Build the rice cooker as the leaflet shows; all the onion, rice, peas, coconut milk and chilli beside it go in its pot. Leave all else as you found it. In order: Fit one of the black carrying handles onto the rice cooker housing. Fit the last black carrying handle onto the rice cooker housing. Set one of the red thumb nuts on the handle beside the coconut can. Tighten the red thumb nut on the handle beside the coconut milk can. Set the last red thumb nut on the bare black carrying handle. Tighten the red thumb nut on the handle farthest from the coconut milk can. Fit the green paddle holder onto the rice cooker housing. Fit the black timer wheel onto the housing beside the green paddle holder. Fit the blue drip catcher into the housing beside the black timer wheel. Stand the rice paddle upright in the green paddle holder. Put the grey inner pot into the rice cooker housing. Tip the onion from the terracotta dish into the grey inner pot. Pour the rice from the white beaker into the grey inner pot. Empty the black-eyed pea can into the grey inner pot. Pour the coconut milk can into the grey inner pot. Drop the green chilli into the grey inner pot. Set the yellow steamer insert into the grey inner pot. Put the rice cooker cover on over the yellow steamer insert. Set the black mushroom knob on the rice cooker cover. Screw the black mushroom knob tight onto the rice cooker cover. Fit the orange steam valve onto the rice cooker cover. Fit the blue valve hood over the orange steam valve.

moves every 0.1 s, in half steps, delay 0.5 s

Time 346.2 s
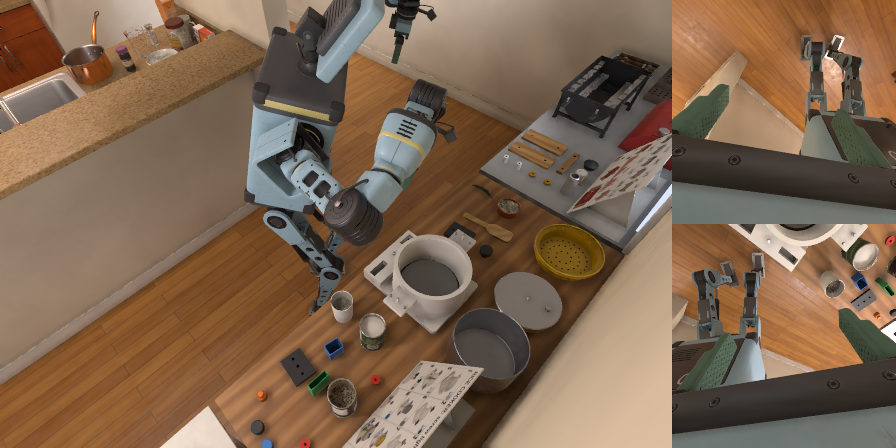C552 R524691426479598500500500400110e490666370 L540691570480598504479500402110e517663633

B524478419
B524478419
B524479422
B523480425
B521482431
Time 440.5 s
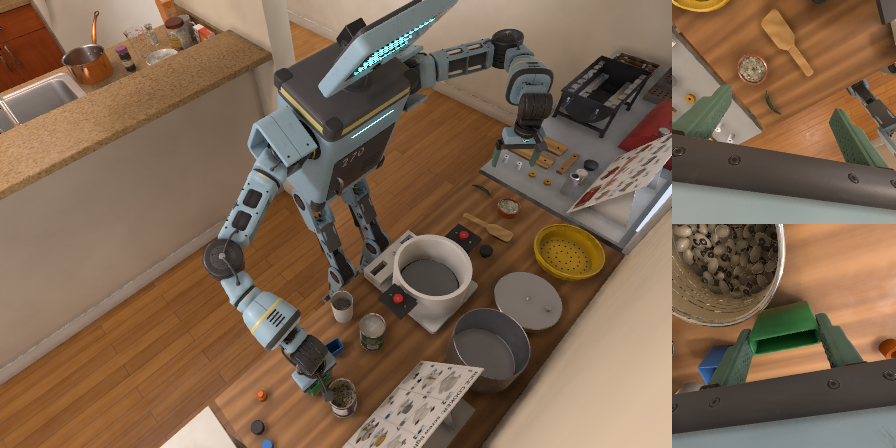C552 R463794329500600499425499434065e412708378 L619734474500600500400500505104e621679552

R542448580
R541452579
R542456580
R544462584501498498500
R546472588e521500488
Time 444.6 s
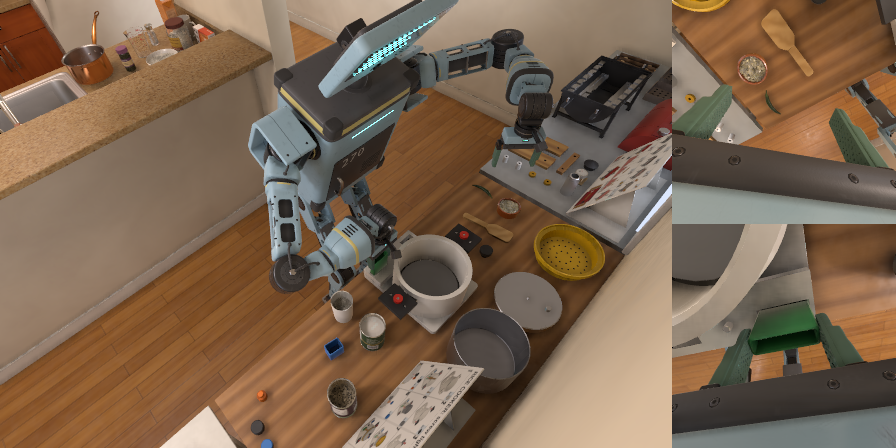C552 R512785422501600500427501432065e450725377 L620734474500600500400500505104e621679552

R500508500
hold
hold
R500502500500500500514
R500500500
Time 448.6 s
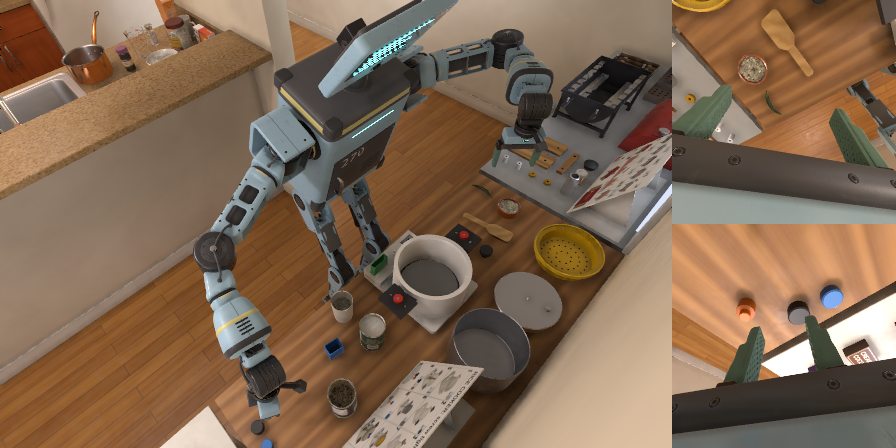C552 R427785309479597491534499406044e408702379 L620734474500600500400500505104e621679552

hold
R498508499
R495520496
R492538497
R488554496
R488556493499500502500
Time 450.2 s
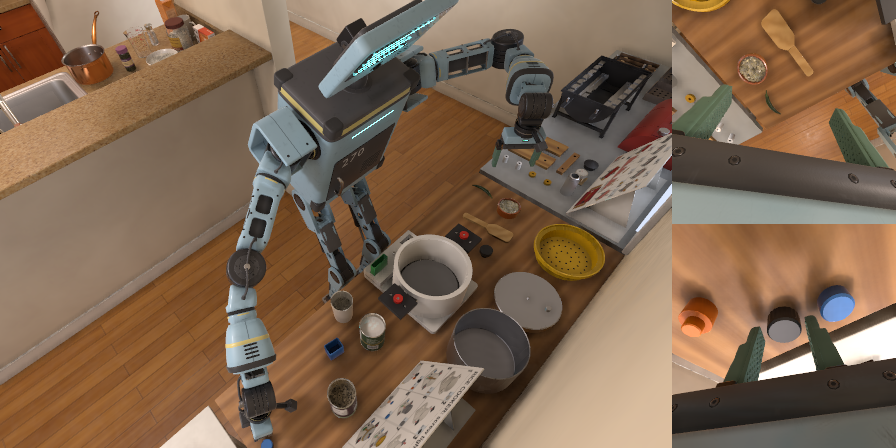C552 R419805302477597490538500408044e426717376 L619734474500600500400500505104e621679552

R500500500500500500461
hold
hold
hold
R500488500
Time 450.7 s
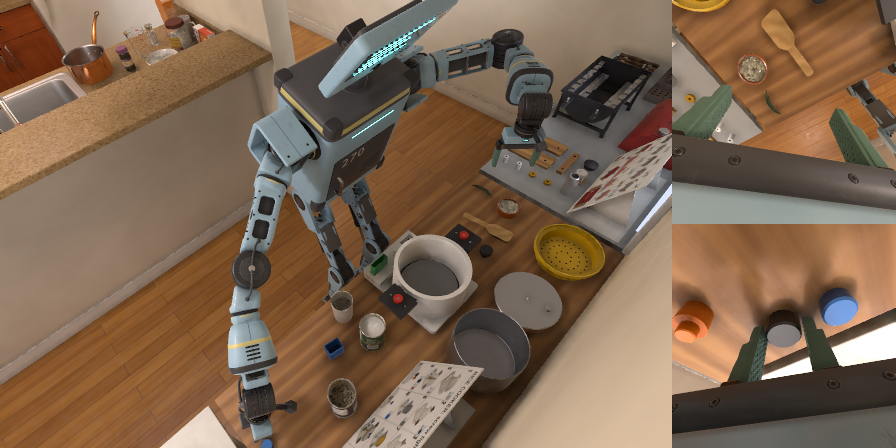C552 R418806302477597490538500408035e427718376 L620734474500600500400500505104e621679552

R502476501
R507456508500496500500
R514444518500494500500
R528450536501488498500
R542468557501484498500
R552476570501480498500
R562474577502476497500
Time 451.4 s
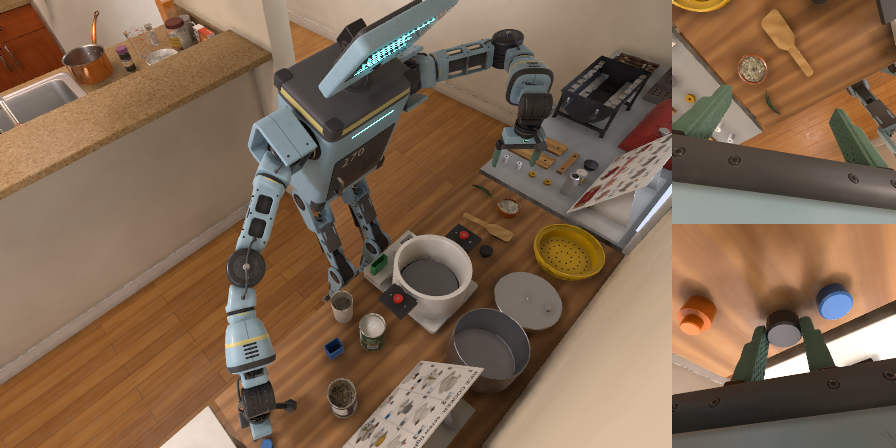C552 R419803302476597490539500408034e424715376 L620734474500600500400500505104e621679552

R567474581502476497500
R567476584504476498500
R566478585504474498500
R567476584503474500500
R566476582501476498500e492486504
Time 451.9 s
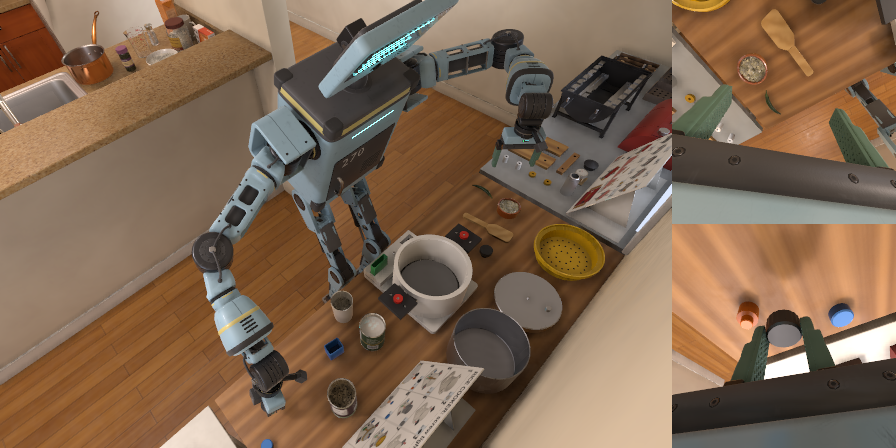C552 R429792315479597487551499414034e406704380 L619734474500600500400500505104e621679552

R566476582502476497500
R566474582504474498500
R564476584503474500500
R564476581501476498500
R566476582501476498500
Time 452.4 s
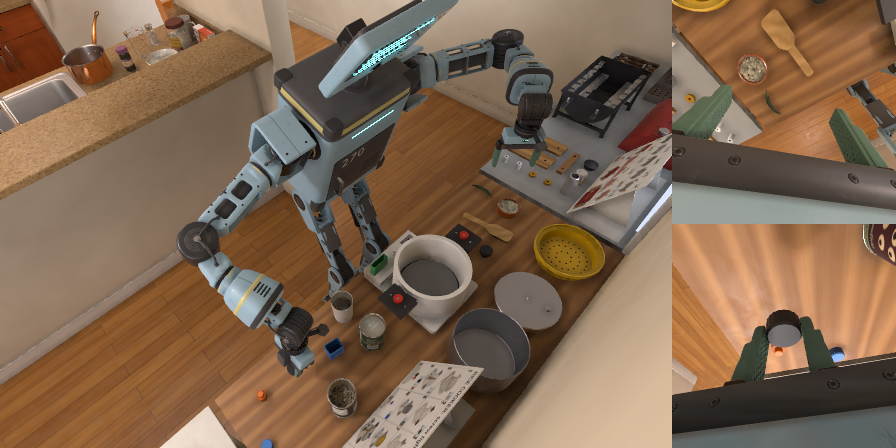C552 R449784340484597484571500430034e398698384 L619734474500600500400500505104e621679552

R566478582503476500500
R564478581503476500500e540510477
R566478582501474498500
R566480582500474500500
R564484584500476500500
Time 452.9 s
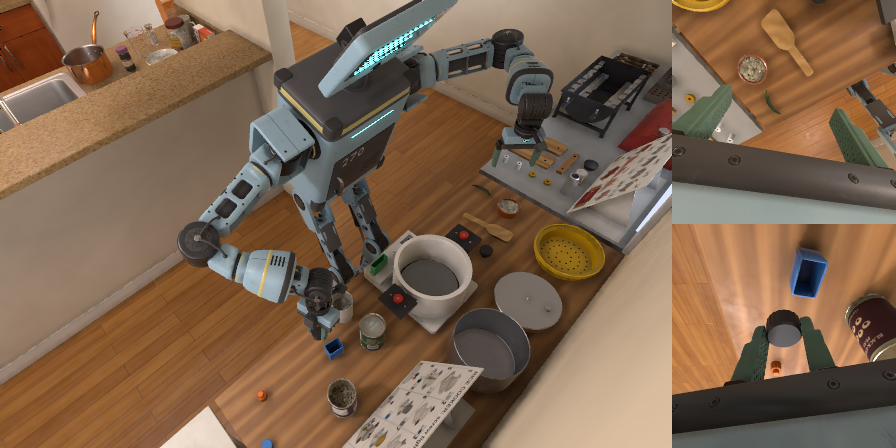C552 R467777362490598482586499448034e401699383 L619734474500600500400500505104e621679552

R564486584498476499500
R566486582498474499500
R567486584500474500500e604524478
R567486584499476502500e613522483
R566486585497476500500e620524493
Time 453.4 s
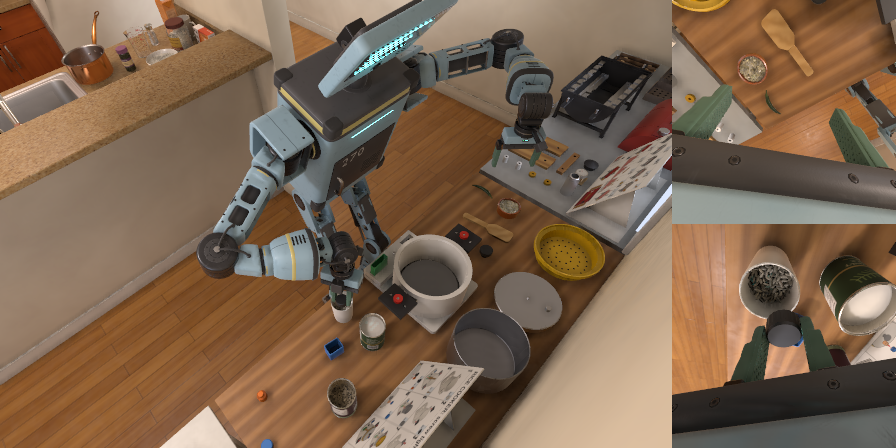C552 R483772382494598481595499467034e411702377 L619734474500600500400500505104e621679552

R564488584498474499500e620524503
R564490584500474500500e624516511
R566496582499474502500e630498518
R566506582497476500500e625498530
R560520576498478499500e611500536
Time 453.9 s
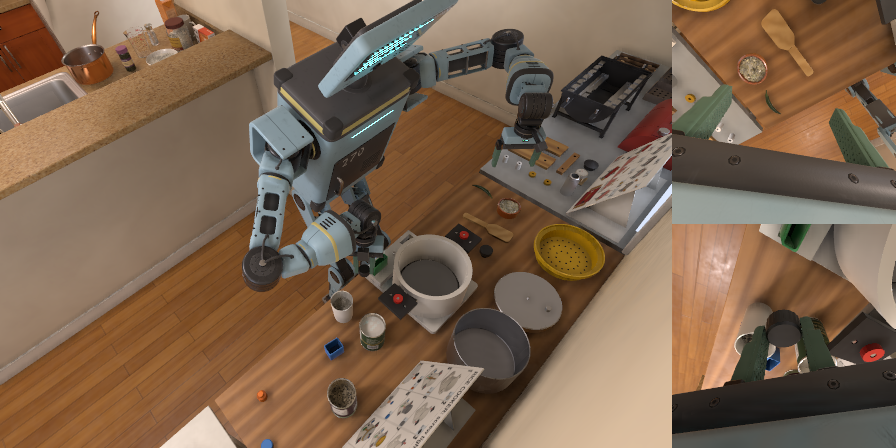C552 R503768408500598479600498492034e443711371 L620734474500600500400500505104e621679552

R549528565498482499500e589496535
R536526545498486499500e564498528
R524518528500490500500e537504521
R511512516
hold
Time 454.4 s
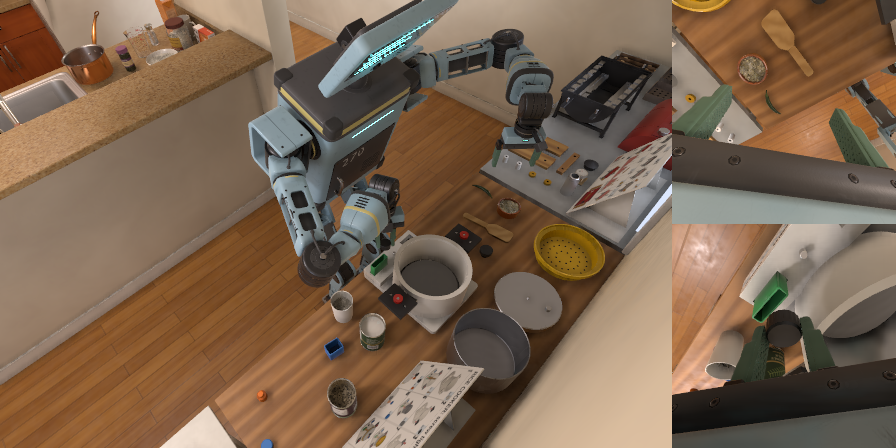C552 R520769430504597478599499515034e476712378 L620734474500600500400500505104e621679552

hold
hold
R501510498
R501522496
R500540493
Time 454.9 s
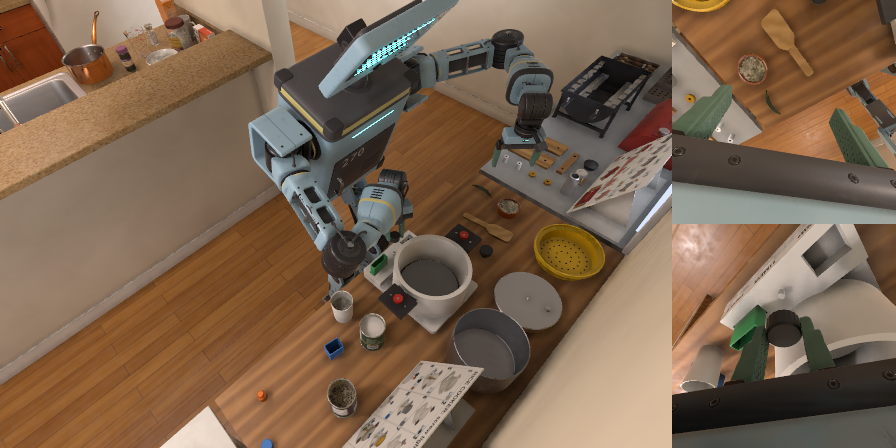C552 R526773437506597478597499523034e486713382 L620734474500600500400500505104e621679552

R502554491
R502556491
R500548493
R501536496
R501526498
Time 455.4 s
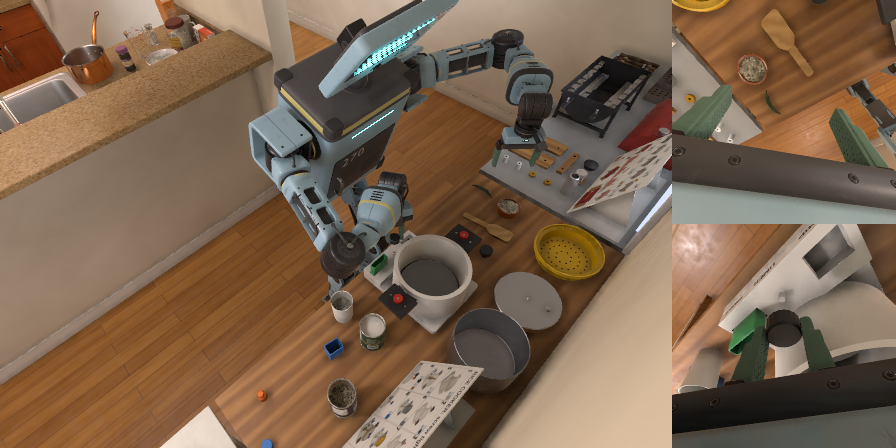C552 R526776437506597478597499523034e485714382 L620734474500600500400500505104e621679552

R500518500
R499516502
R500516500
R500518500
R500518500
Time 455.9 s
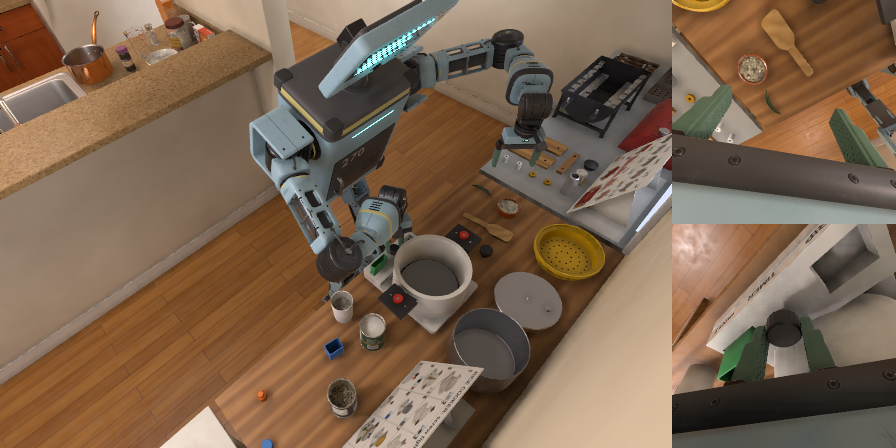C552 R526790435506597478597499523034e483720384 L619734474500600500400500505104e621679552

R500520500
R500526500
R500530500
R500530500
hold
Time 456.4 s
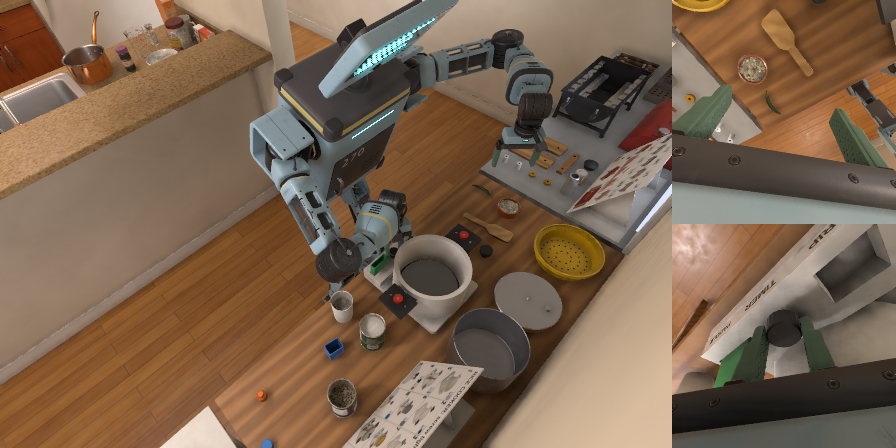C552 R526794435506597477597499523034e482722384 L619734474500600499400500505104e621679552

hold
hold
R500510500500500500500
R500498500
R500496500
